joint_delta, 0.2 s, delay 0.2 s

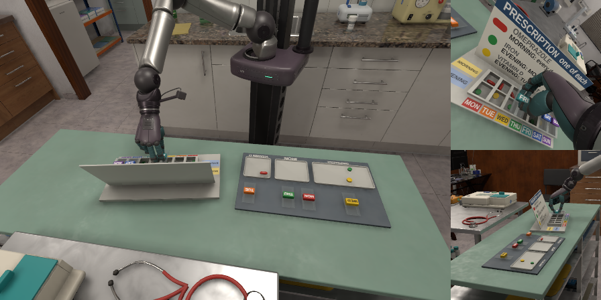R joints 53 67 57 87 -46 25 -22, 636 -89 881, 0 0 -100, 87 50 0, 14, tips 15 32 125, 24 61 126, 6 61 125, -10 41 57, -22 41 52. Torso joints 706. Base. Camera 988 385 1414, -61 -38 -69, -50 87 -4

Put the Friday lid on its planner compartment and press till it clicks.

R506580546352527602376486t501508498i499496499m500495499r500499501l500500500 B500500500
